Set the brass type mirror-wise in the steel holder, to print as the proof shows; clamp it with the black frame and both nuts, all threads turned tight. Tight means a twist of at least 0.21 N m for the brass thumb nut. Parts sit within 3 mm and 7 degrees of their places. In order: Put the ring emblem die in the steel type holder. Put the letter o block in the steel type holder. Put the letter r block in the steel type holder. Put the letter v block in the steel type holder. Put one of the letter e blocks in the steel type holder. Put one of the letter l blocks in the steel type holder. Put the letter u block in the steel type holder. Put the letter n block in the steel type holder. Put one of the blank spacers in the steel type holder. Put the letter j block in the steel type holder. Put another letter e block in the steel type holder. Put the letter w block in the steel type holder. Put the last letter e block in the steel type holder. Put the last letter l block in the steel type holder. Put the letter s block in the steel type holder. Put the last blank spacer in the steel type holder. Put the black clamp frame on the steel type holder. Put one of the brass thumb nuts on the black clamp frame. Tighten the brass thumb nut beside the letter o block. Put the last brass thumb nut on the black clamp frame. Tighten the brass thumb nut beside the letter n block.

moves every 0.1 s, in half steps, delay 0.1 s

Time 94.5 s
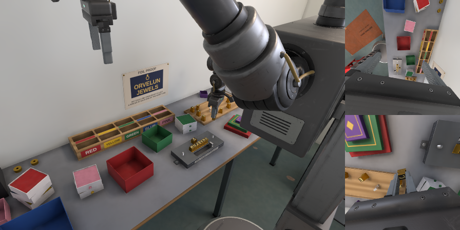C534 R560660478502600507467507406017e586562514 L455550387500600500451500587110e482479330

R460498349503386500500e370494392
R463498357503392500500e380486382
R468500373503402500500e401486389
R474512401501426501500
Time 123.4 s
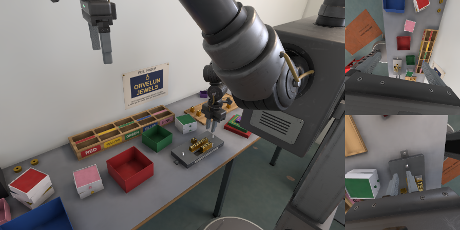C534 R555662460500600500566500425022e577562507 L455551387500600500451500587110e482479329

R568500637e627478577
R568500639e626474565
R568500639500498500500
R566500638e633490544
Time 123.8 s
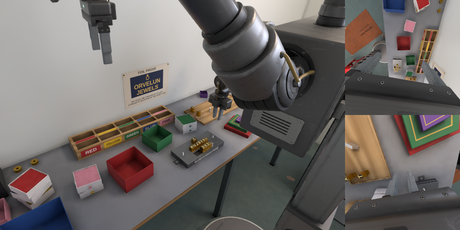C534 R569662490500600500567500425022e607555526 L455551387500600500451500587110e482479329

R566500638500498500500e626500531
R566500638
R566500638500498500500e602496513
R566498641e592502506
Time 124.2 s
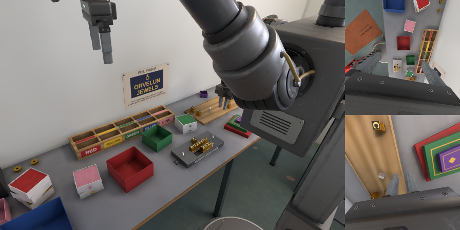C534 R581663517500600499567500426022e630555531 L455551387500600500451500587110e482479329

R568500639501498499500
R563504630
R555510615
R540512587501498501500
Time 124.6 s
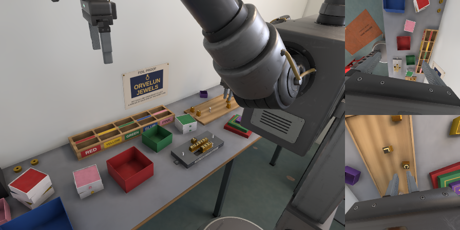C534 R594663543500600499568500427022e640555531 L455550387500600500451500587110e481479329

R527514555
R513512527
hold
hold
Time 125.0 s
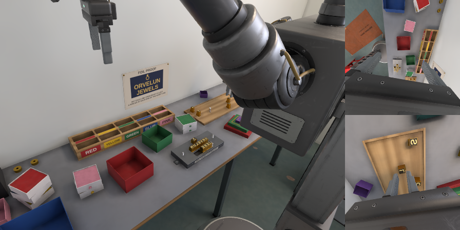C534 R599665553500600500569500427022e641557531 L455551387500600500451500587110e481479329

hold
hold
hold
R500514500
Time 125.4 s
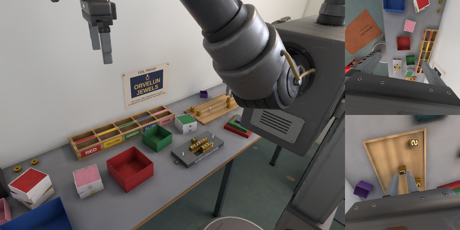C534 R599665553500600500569500427022e641557531 L455551387500600500451500587110e481479329

R500528500
R500538500
R499534501
R500522500
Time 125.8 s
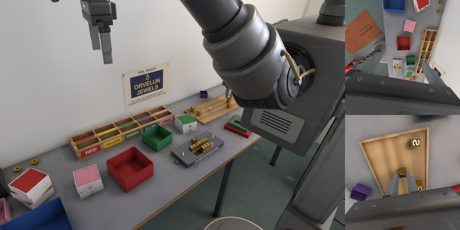C534 R599671553500600500569500427022e639561530 L455551387500600500451500587110e481479329

R500508500500500500478
hold
hold
hold
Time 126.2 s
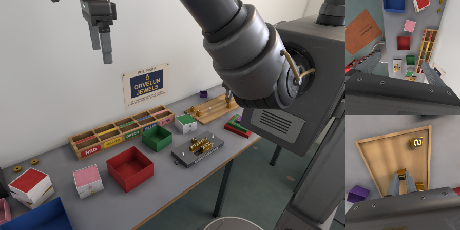C534 R599673553500600500569500427017e638561530 L455550387500600500451500587110e481479329

R500498500
R500486500
R499468499
R496442493
R491430483
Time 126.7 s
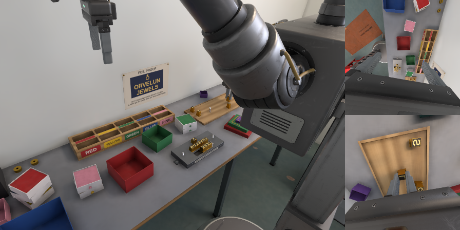C534 R598669553500600500569500427017e639560531 L455551387500600500451500587110e481479329

R480444458
R467472428500500500500
R450492397501502501500
R440498379e463504500
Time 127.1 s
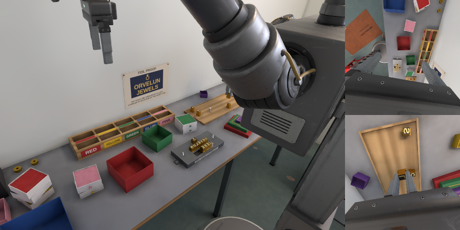C534 R594660544499600501569501427017e642554531 L455550387500600500451500587110e481479329

R435500369501502501500e446502500
R432500366501500501500
R434498365503500503500
R432498366
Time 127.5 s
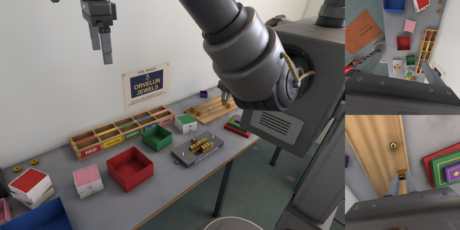C534 R582660519498600502568503427017e633555531 L455551387500600500451500587110e482480329

R435500366501502501500
R435500369501502501500
R435500366503502503500
R435500366e365518446
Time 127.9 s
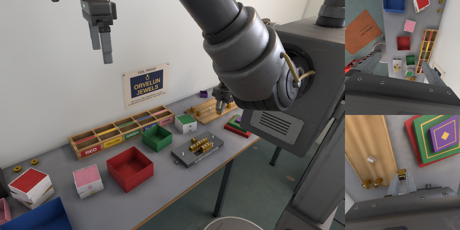C534 R568660490497600504567505426017e607560525 L455550387500600500451500587110e482479330

R435498369501502501500
R435498369501502501500
R435500366501502504500
R434500368e372504391
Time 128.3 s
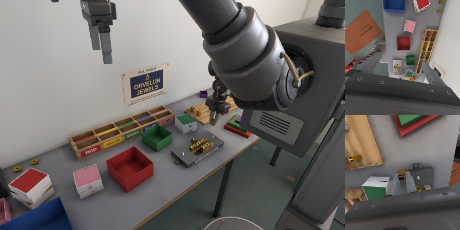C534 R557660468496600505566507426017e587563515 L455551387500600500451500587110e482479330

R435498366503502503500e374492379
R437498368e387490372
R440498376501502501500
R447502392
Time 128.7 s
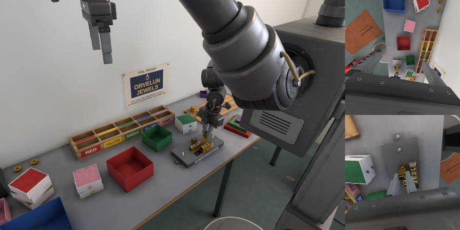C534 R543660439494600507565509425017e560563487 L455551386500600500451500587110e482479329

R463512424500500503500
R478524454500500503500
R490532479
R497530492
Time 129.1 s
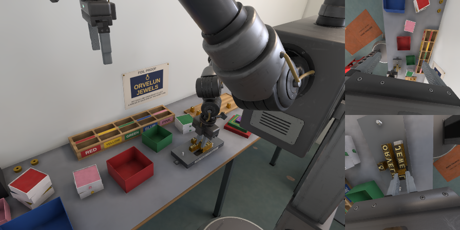C534 R538663428493599507565510425017e555566477 L455551386500600500451500587110e482479329

R500518500
hold
hold
hold
hold
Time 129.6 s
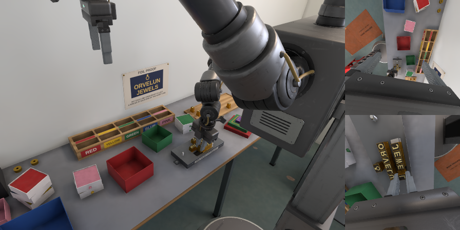C534 R537666428493599507565510425017e555569475 L455551387500600500451500587110e482479329

R501506501
R501510501
R503512500
R503508497501500499500
R503510500497500494500
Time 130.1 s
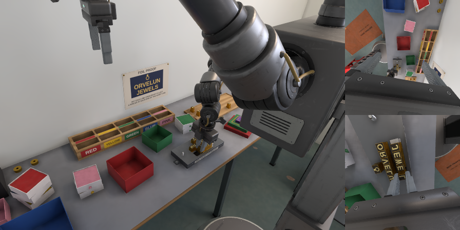C534 R538668428493600507565510425017e555571475 L455551387500600500451500587110e482479329

R503512503490500490500
R501514504487500490500
R501512504489500492500
R500508503
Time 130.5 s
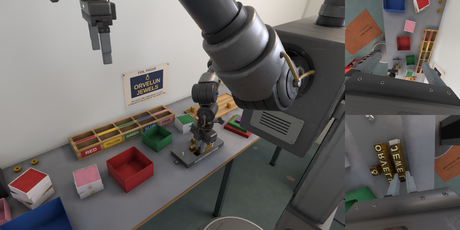C534 R538670428498600503565503424017e557572477 L455551386500600500451500587110e482479329

hold
hold
hold
hold
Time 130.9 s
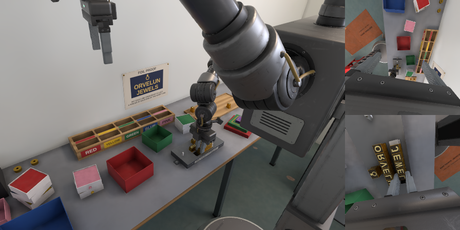C534 R538671429500600500565500424017e558573478 L455550386500600500451500587110e482479329

R500500500500500500510
R500500500500500500505
hold
hold
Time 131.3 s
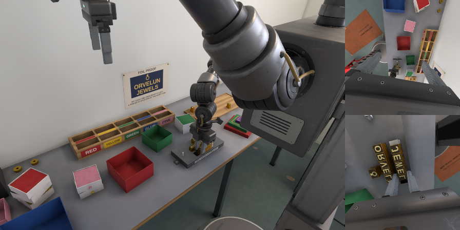C534 R538671429500600500565500424024e558573478 L455551387500600500451500587110e482479329

R501492501
R501476501
R509460511
R519454527
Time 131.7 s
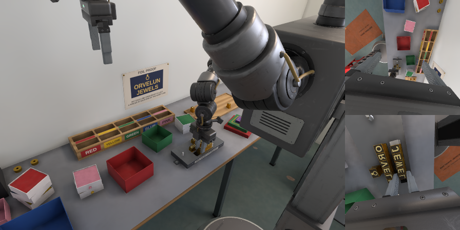C534 R538668429500600500565500424022e557570479 L455551387500600500451500587110e482479329

R536462558
R556482589500502500500
R575496615500504500500
R582500625
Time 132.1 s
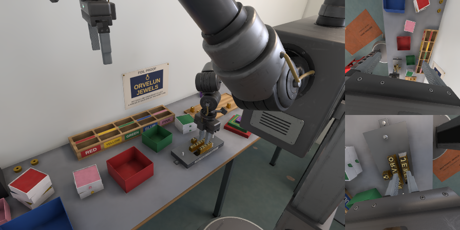C534 R544662438500600500565500424022e562566489 L455551386500600500451500587110e482479329

R585500631500504500500
R585500631500504500500e620478606
R585500631500504500500e630476596
R583500629500504500500e635472585
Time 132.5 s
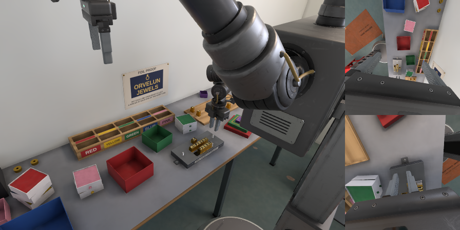C534 R560663463500600500563500422022e583564511 L455551387500600500451500587110e482479329

R585500631e642474572
R586500632499504499500e650476561
R585498634500504500500e650476547
R586500632500504500500
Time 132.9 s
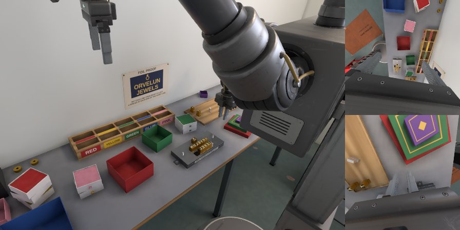C534 R578662492500600500561500421022e617557528 L455551387500600500451500587110e482479329

R583500629501504499500
R585500631501504499500e634494509
R583500629500504500500
R586500632500504500500
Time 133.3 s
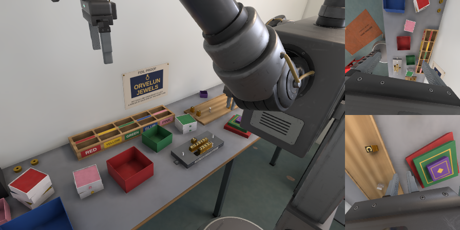C534 R594662517500600500559500419022e643555531 L455550387500600500451500587110e482479329

R585500631
R583500629501504499500
R579502625
R570508611500504500500
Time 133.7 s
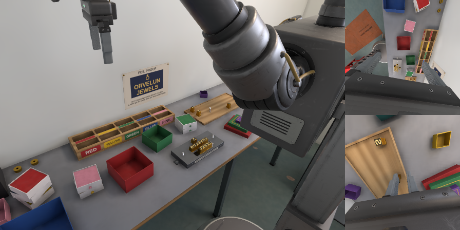C534 R610663542500600500557499418022e656554530 L455550387500600500451500587110e482479329

R555512587501502501500
R533516552
R516512524
R504506507
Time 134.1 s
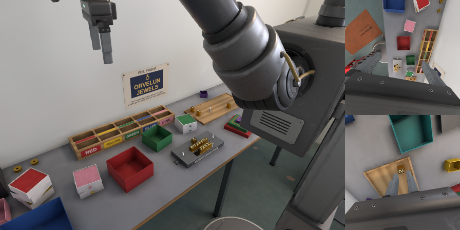C534 R619665557500600500556500417022e657555529 L455550387500600500451500587110e482479329

hold
R499500499
hold
hold
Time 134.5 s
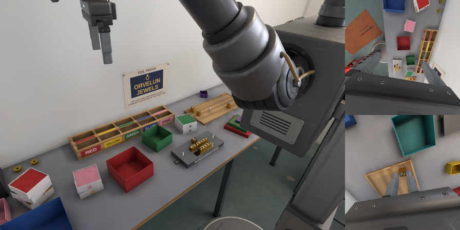C534 R619665558500600500556500417022e657556529 L455551387500600500451500587110e482479329

R500514500
R500528500500502500500
R499536499
R499534501
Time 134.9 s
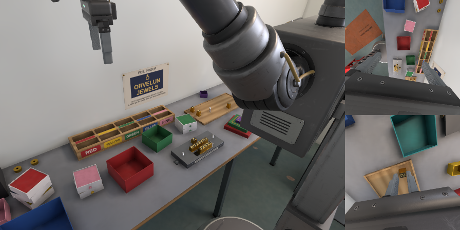C534 R620669558500600500555500417022e655558529 L455550387500600500451500587110e482479329

R500522500
R500510500500500500478
hold
hold
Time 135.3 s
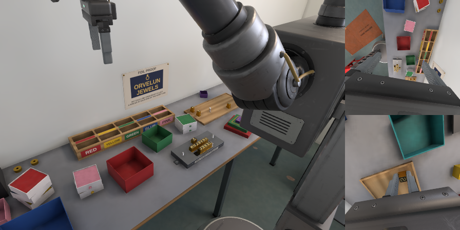C534 R619673558500600500555500416021e654560529 L455551387500600500451500587110e482479329

R500498500
R500496500
R500484500
R499466499
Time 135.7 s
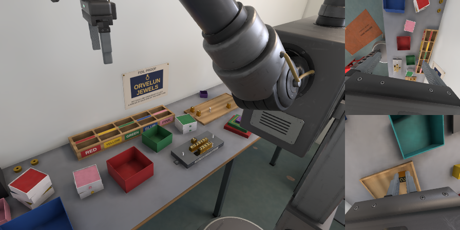C534 R619672558500600500555500417017e655560529 L455551387500600500451500587110e482479329

R496442493500504500500e514458503
R491430483500512500500e521454501
R474446458499528499500
R456472428499546499500
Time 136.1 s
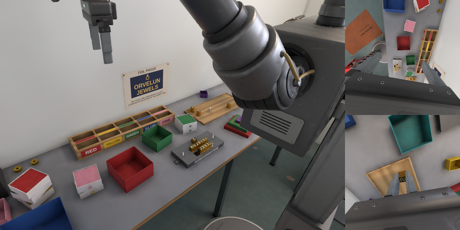C534 R617661554500600500548500412017e658553529 L455551387500600500451500587110e482479330

R437492402497562497500
R425500385497574500500
R418500375497582500500
R418500372496584501500
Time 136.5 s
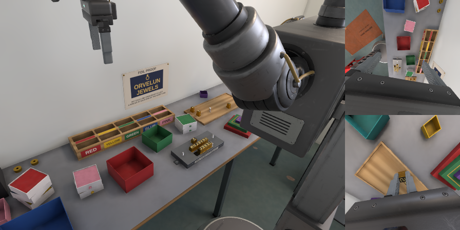C534 R604660533500600499504499400017e653555530 L455550387500600500451500587110e482479330

R418500372496584501500e428524505
R418500372496584501500e418524504
R415500372496584501500e402526499
R418500372496584501500e395534492
